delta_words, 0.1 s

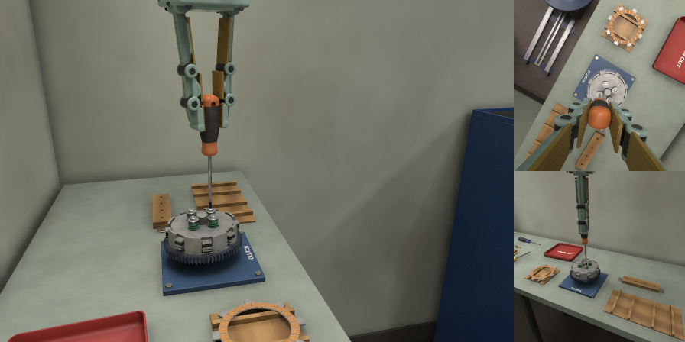R -80 126 665, 0 100 0, -81 0 -59, 31. Base. Camera 395, 0 32 95, 100 0 0

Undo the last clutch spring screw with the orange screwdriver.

R right 1 up 2 away 1 ccw 10 close 9
